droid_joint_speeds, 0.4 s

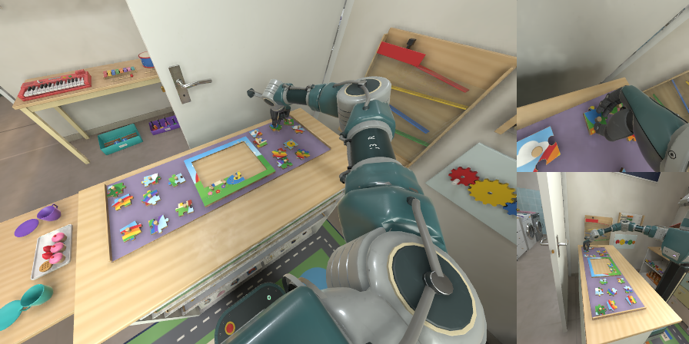R joints 94 51 -117 60 67 -58 78, 668 -483 36, -1 1 -100, 57 -82 -1, 17, tips 15 31 125, 24 63 126, 6 63 125, -10 40 66, -21 39 60. Torso joints 622. Base. Camera 118 -45 540, 53 -32 -78, -53 -85 0

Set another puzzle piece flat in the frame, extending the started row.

[-0.01, 0.00, -0.01, 0.00, 0.00, 0.01, 0.01, 1.00, 0.000, 0.016, 0.000, 0.000, -0.018, 0.000, -0.001, -0.015, 0.000, 0.000, 0.000, 0.000, 0.000, 0.000, 0.000, -0.002, 0.000, 0.000, 0.000]
